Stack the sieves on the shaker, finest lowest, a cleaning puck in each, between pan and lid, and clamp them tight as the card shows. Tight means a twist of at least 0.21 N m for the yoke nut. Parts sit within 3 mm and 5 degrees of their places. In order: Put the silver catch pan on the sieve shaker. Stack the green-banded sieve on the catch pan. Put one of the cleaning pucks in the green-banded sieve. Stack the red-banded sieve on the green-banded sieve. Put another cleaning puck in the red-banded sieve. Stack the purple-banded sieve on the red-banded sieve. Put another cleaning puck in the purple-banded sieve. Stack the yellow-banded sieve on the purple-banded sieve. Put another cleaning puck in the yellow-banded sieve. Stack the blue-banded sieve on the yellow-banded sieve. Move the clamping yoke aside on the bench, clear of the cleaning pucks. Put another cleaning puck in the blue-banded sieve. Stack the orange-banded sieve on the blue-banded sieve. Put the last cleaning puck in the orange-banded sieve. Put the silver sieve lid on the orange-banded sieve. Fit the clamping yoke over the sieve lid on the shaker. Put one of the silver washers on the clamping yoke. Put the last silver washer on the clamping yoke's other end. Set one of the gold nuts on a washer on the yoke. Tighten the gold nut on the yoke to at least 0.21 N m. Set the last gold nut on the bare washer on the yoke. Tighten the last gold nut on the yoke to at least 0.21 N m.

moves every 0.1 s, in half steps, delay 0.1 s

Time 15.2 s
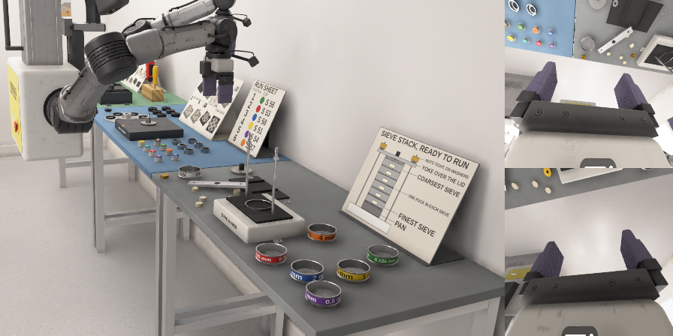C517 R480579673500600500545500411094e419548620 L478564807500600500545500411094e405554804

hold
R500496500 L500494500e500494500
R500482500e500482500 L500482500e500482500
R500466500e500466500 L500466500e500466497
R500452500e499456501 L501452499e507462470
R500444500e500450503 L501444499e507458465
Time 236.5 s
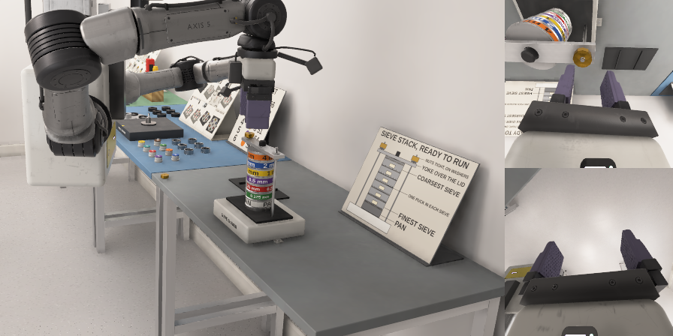C517 R503558521501600500511500401094e428528494 L508604709500600500468500595044e450579764

L494526562500464500500e456504527
L473542569500464500500e442516535
L453552572500464500500e423520539
L440560568500466500500e411518541
L433562563500470500500
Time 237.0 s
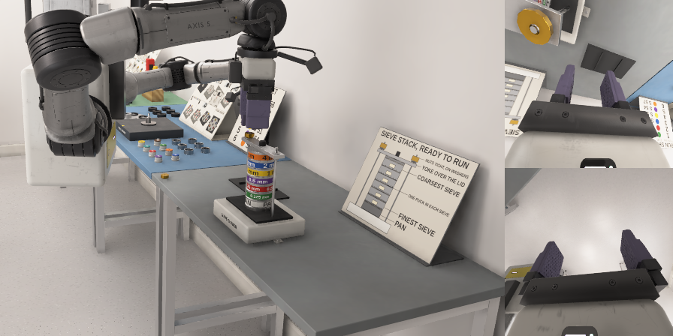C517 R503558521501600500511500401094e428528494 L504612726500600500439500579044e438581771

L429560562500474500500
L426560562500474500500
L425558560500476500500
L423556559500478500500
L421556559500478500500
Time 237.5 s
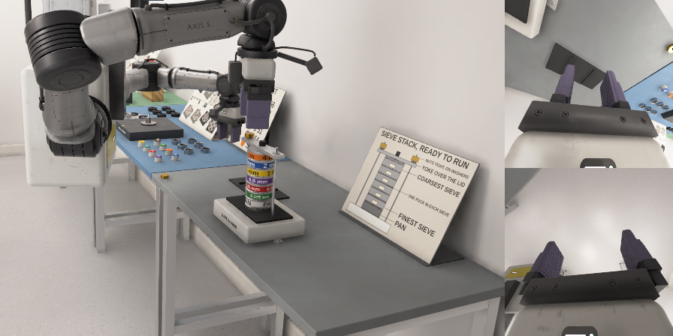C517 R503558521501600500511500401094e428529494 L486628743500600500421500562044e412584779

L419554558500478500500
L419554558500480500500
L421552556500480500500
L419554558501480501500
L419552558500480500500
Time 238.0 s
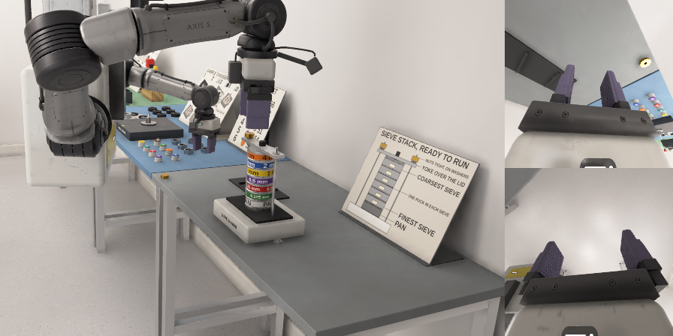C517 R503559521501600500511500401094e428529494 L465643758500600500411501545044e387580780

L419552558500480500500
L419552558500482500500e436482484
L419552558500482500500e441486483
L422548555500482500500
L429544551501482501500
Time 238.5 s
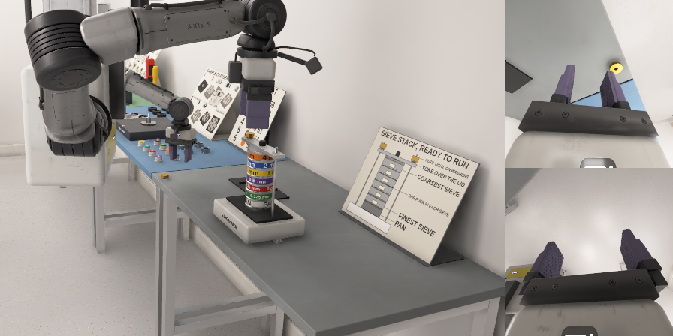C517 R503558521501600500511500401094e428528494 L443657773501600500404501529044e370575776

L446532539501486501500
L465522527500492500500
L482512513
hold
hold
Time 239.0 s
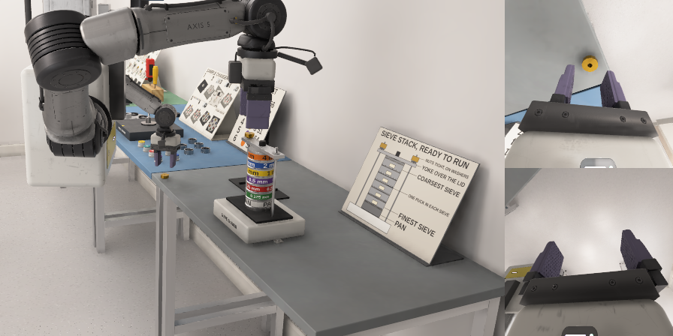C517 R503558521501600500511500401094e428529494 L431665783500600500402500519044e364572774

hold
Re500492494 L500512500e514492506
L500524500
L500536500
L500544500501498501477
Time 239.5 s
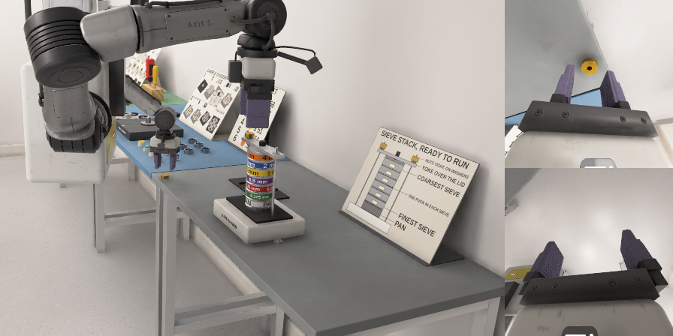C517 R503558521500600500511500401094e428527493 L431668783500600500402500519044e366571775

L500540500
L500530500500500500500
L499516501
hold
L500500500
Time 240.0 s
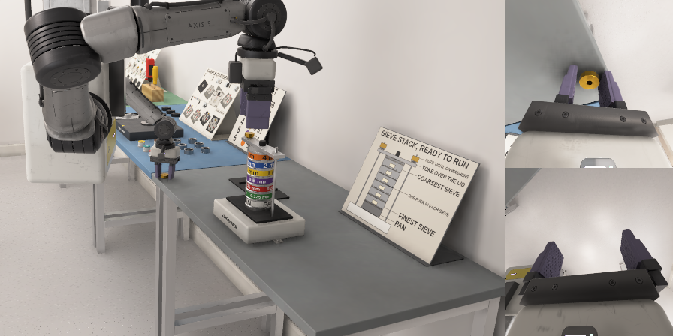C517 R503559521500600500511500401094e428528493 L431676783500600500402500519032e371574776

hold
hold
hold
L500482500
L503462497
L509438486500494500500
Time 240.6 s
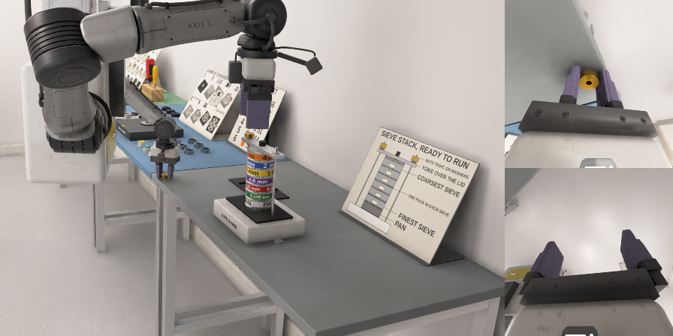C517 R503558521501600500511500401094e428528493 L431675783500600500402500519029e371573776

L519420470500488500500
L531416452500480500500e473496490
L541422437500474500500e492504497
L548430424500468500500e507508504
L551436418499466499500
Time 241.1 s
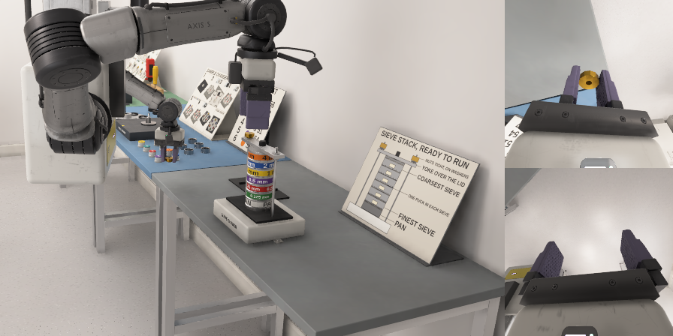C517 R503559521500600500511500401094e428528493 L437655773500600501400500506029e364571774

L553442417497466500500
L554442415499466501500
L556446414500464500500
L556448414500464500500
L556450414500464500500
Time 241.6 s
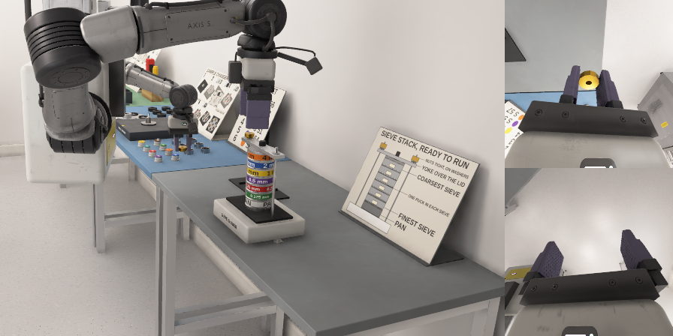C517 R503559521500600500511500401094e428528493 L450639751500600501403500474029e375574777

L557450413499464499500
L556452411497464500500
L557454413499462501500
L560456413500462500500
L561456414500462500500e632508482
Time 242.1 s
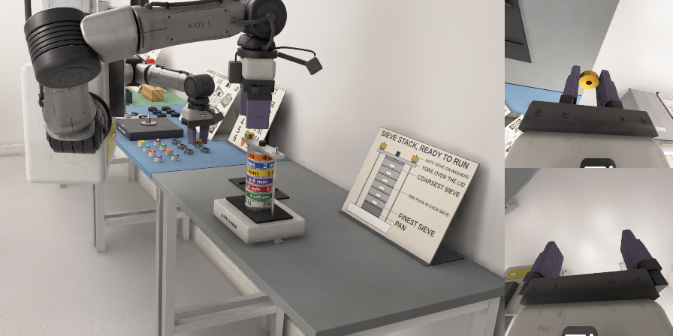C517 R503559521500600500511500401094e428527493 L465626728500600500417500444029e402581780

L563458415500462500500e627498475
L565458415500462500500
L567460414499462499500
L568462415499462499500
L571464418500462500500
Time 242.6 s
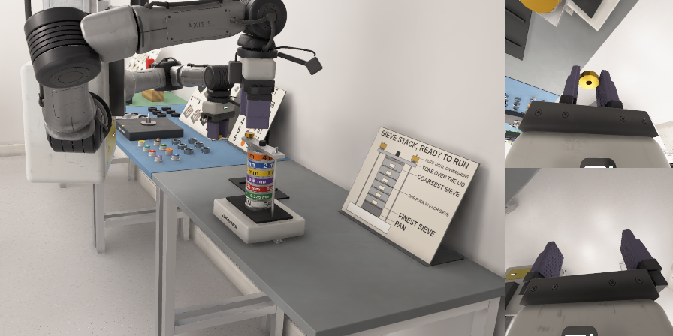C517 R503559521500600500511500401094e428527493 L481615705500600500441500419029e436582772

L572468420500462500500
L575470420499460499500
Re501500501 L578474423499460499500e585478427
L582478424499462499500
L584480428500462500500
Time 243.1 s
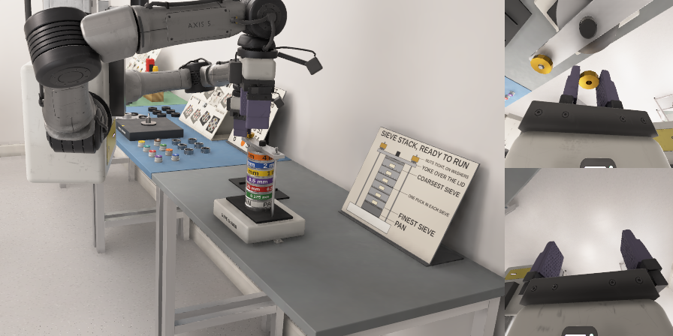C517 R503559521500600500511500401094e428527493 L501607684500600500473500404029e462578754

L582484432501464499500
L577490438500466497500
L561494454500474497500
L544496470499482499500
L521498487
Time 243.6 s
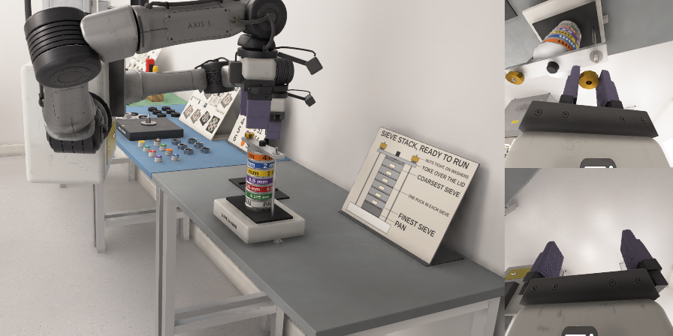C517 R503558521500600500511500401094e428527493 L521603667500600501503501400029e478574734

L508500497
hold
hold
L499510501
L496522501
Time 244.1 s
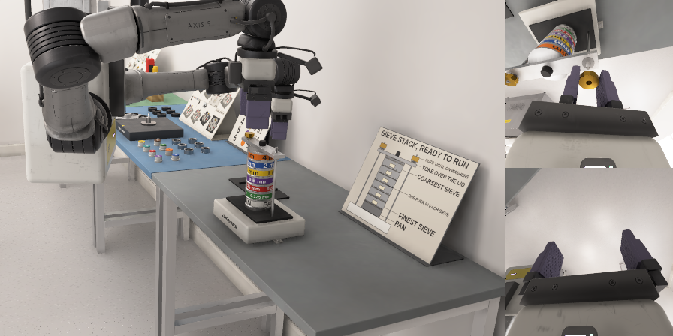C517 R503559521500600500511500401094e428527493 L524603665500600500507500400029e479574732

L496528501
L497524500
L500520500
L500518500
L501518501
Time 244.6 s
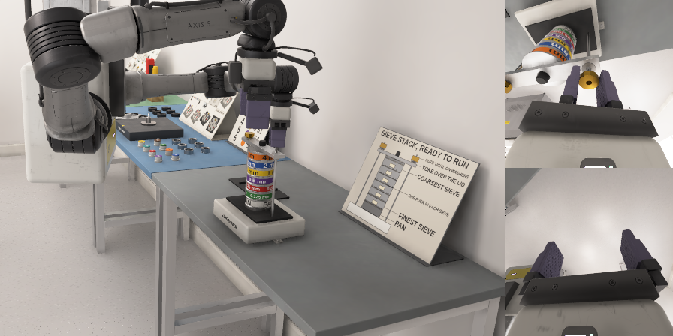C517 R503558521501600500511500401094e428527493 L523609665500600500507500400029e479578733

L501518501
L500512500
L500504500
hold
hold
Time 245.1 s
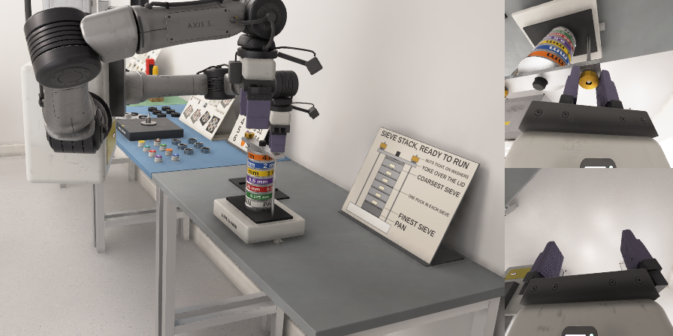C517 R503559521501600500511500401094e428527493 L523612665500600500507500400029e479579733

L500504500500530500500e501496501
L500504500500562500500
L500504500500586500500
L500504500500600500500
L500504500500606500500
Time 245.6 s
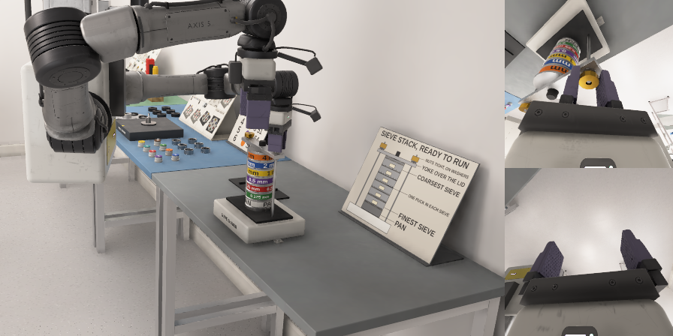C517 R503559521501600500511500401094e428527493 L523612665500600500461500408029e479579733

L500504500500606500500e501498501
L500504500500608500500
L500504500500608500500
L500504500500608500500
L500504500500608500500
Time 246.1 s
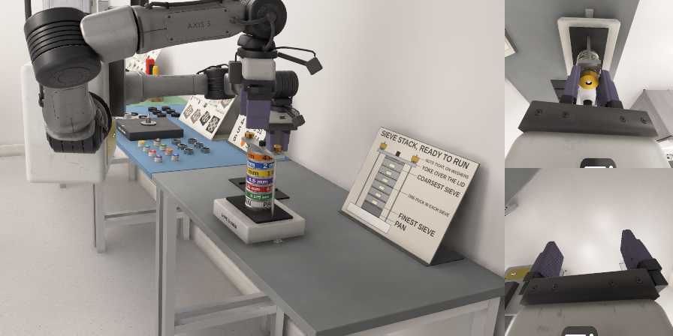C517 R503559521501600500511500401094e428527493 L523612665500600500402500479029e479579733

L500504500500608500500e501496501
L500502500500608500500
L500502500500608500500
L500502500500608500500
L500502500500608500500
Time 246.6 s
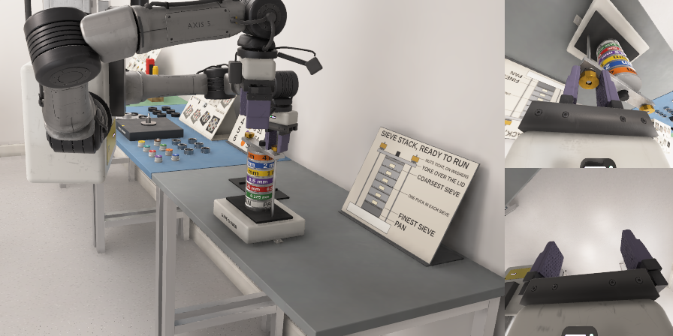C517 R503559521501600500511500401094e428527493 L523612665500600500427500569029e479579733

L500502500500608500500e501498501
L500502500500608500500
L500502500500606500500
L500502500500606500500
L500502500500604500515
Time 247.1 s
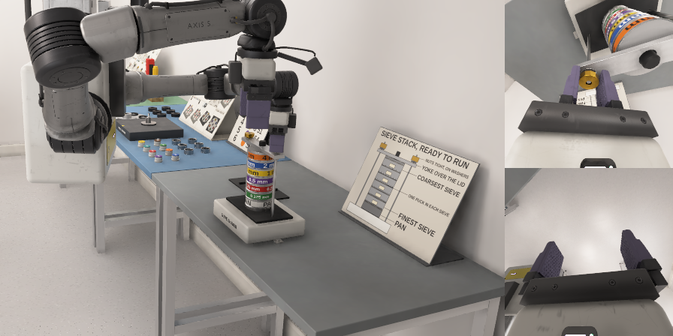C517 R503558521500600500511500401094e428527493 L523612665500600500516500599029e479579733

L500502500500594500508e501496501
L500502500500578500500
L500502500500546500500
hold
hold
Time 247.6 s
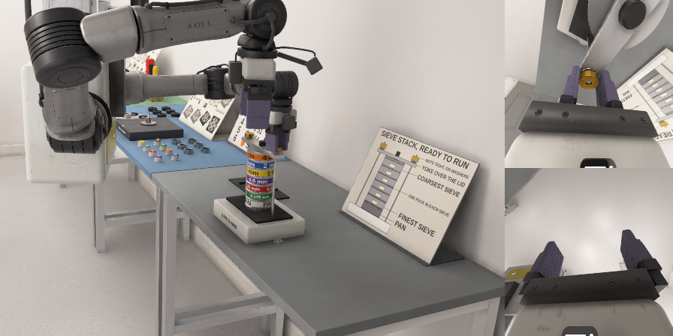C517 R503558521501600500511500401094e428527493 L523612665500600500573500568029e479579733

hold
hold
hold
hold
hold
L500498500500484500500
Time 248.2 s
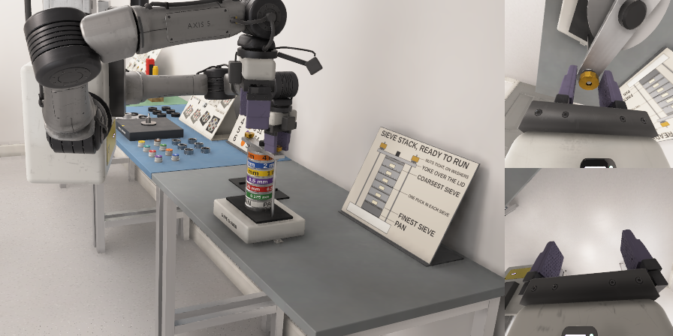C517 R503558521500600500511500401094e428527493 L523612665500600500573500569037e479579733

L501498499500462500500
L501498499500432500500
L500500500500408500500
L500500500500396500500e500498503
L500502500500394500500
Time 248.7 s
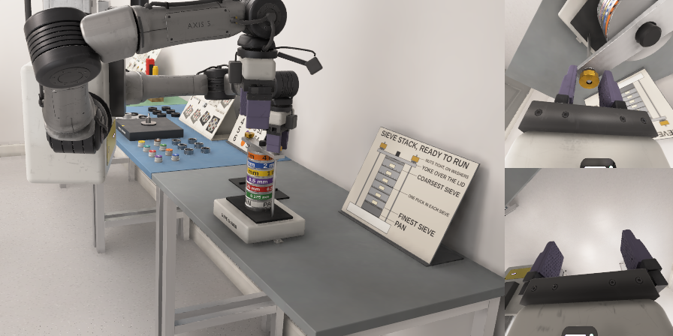C517 R503558521501600500511500401094e428527493 L523612665500600500536500593037e479580733

L501500501500392500500
L500500500500392500500
L500500500500394500500e500496503
L500500500500394500500
L500500500500392500500
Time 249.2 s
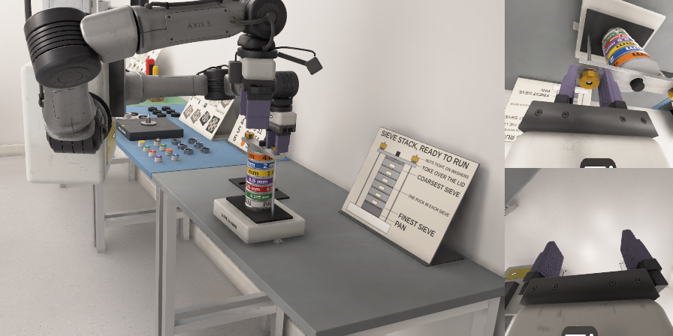C517 R503558521501600500511500401094e428527493 L523612665500600500443500582037e479579733

L500500500500392500500
L500500500500394500500e501496501
L500500500500394500500
L500500500500392500500
L500500500500392500500
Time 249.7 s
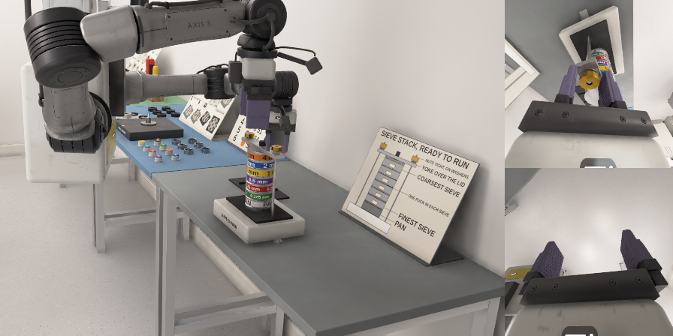C517 R503558521501600500511500401094e428527493 L523612665500600500400500499037e479579733

L500500500500394500500e501498501
L500500500500394500500
L500500500500392500500
L500500500500392500500e501498501
L500500500500394500500
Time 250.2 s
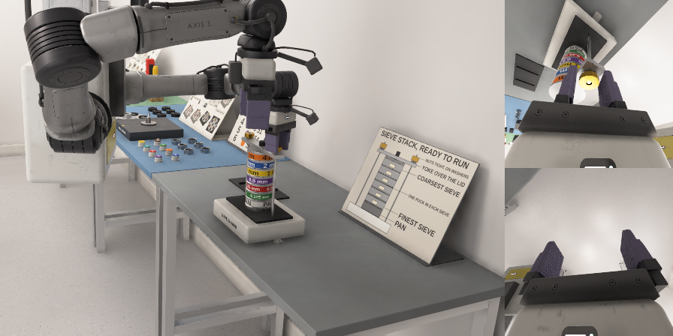C517 R503559521501600500511500401094e428527493 L523612665500600500445500417037e479579733

L500500500500394500500
L500500500500392500500e500498503
L500500500500392500500
L500500500500392500500
L500500500500398500478e501498501
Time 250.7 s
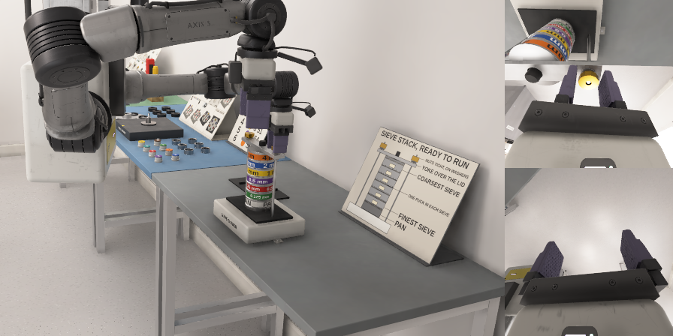C517 R503558521501600500511500401094e428527493 L523612665500600501538500408037e479579733

L500500500499420499500
L500500500499446499500
L500500500500472500500
hold
hold
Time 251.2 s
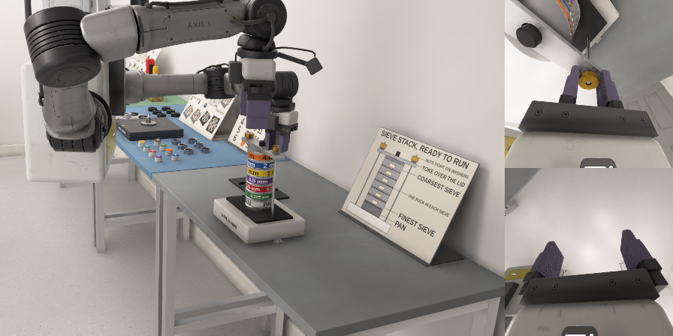C517 R503559521500600500511500401094e428527493 L523612666500600500585500448028e479579733

hold
hold
hold
L500500500500532500500
L500500500500564500500
L500500500500590500500
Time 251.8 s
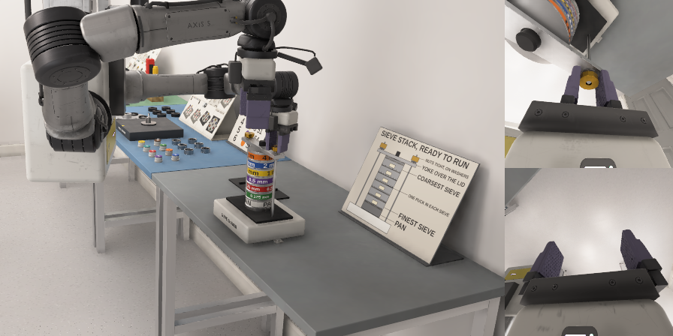C517 R503559521501600500511500401094e428527493 L523612666500600500577500436027e479579733

Re499500501 L500500500500602500500e500496500
L500498500500608500500
L500498500500610500500
L500498500500610500500
L500498500500612500500
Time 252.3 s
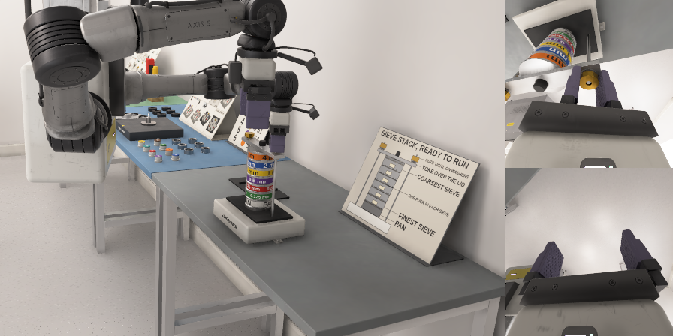C517 R503558521500600500511500401094e428527493 L523612665500600500494500400027e479579733

L500498500500612500500e501496501
L500498500500610500500
L500498500500610500500
L500498500500610500500
L500498500500610500500e501498501
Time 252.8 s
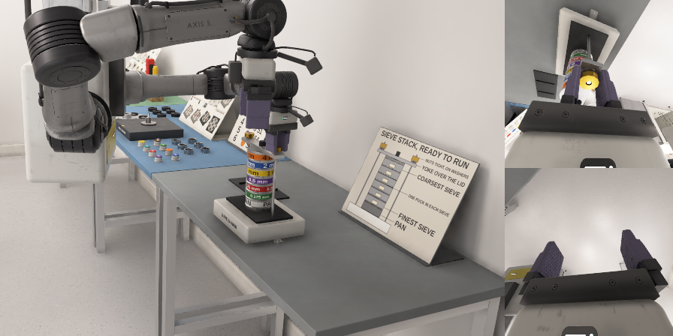C517 R503558521500600500511500401094e428527493 L523612665500600500412500452027e479579733

L500498500500610500500
L501498501500612500500
L501498501500612500500
L501498501500610500500e501496501
L501498501500610500500
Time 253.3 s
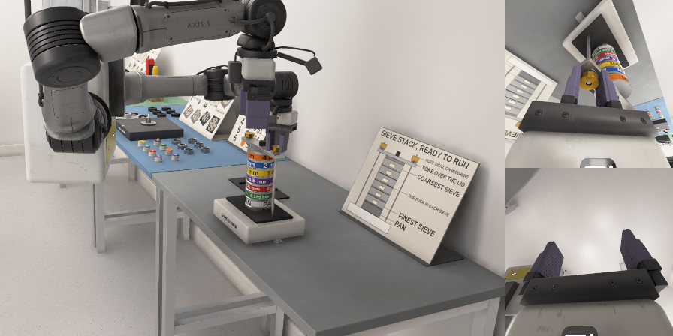C517 R503558521500600500511500401094e428527493 L523612665500600500413500549027e479580733

L501498501500610500500
L501498501501610499500
L501498501500610500500e501496501
L501498501500610500500
L501498501500610500500
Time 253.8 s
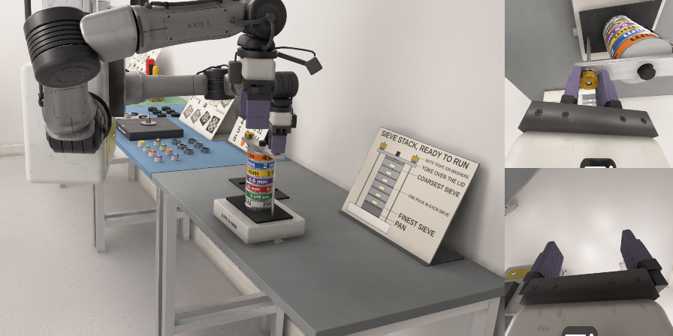C517 R503559521500600500511500401094e428527493 L523612665500600500494500600027e479579733

L503498500500608500515
L503498500500598500509e501496501
L503498500500580500500
L501498499500548500500
L501498499500518500500
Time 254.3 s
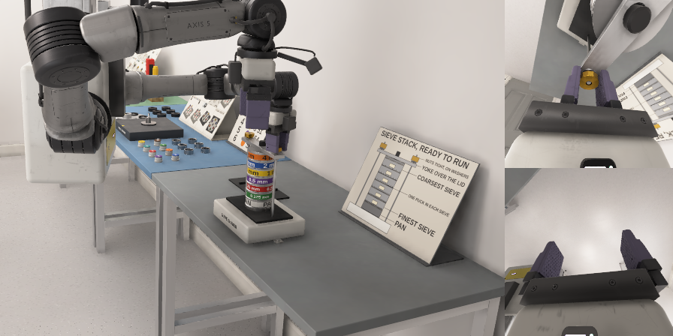C517 R503559521500600500511500401094e428527493 L523612665500600500571500571030e479579733

L500498500
hold
hold
hold
L500502500500484500500
L500502500500462500500
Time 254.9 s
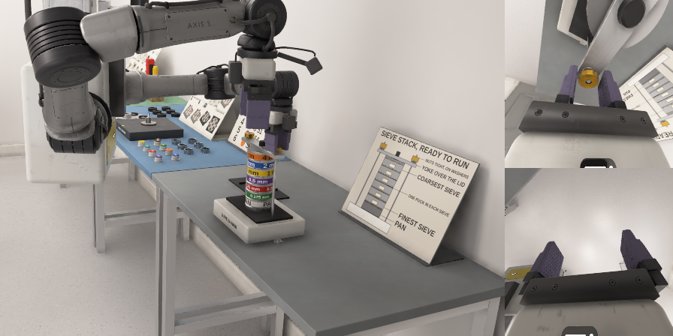C517 R503559521501600500511500401094e428527493 L523612665500600500573500568036e479579733

L500502500500432500500
L500502500500410500500
L500502500500398500500e499496504
L500500500500394500500
L500498500501394499500
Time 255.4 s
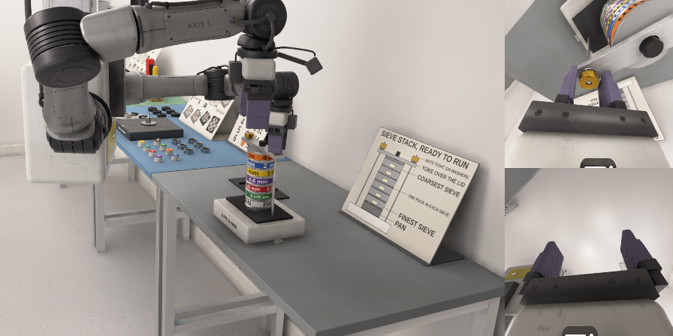C517 R503558521501600500511500401094e428527493 L523612665500600500518500598036e479579733

L500500500500394500500
L500500500500394500500
L500500500500394500500e501496501
L500500500500394500500
L500500500500394500500
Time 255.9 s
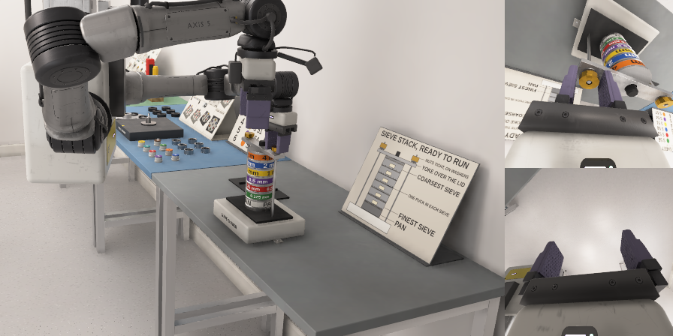C517 R503559521500600500511500401094e428527493 L523612665500600500430500571036e479579733

L500500500500394500500
L500500500500394500500e501498499
L500500500500394500500
L500500500500394500500
L500500500500394500500e501498501
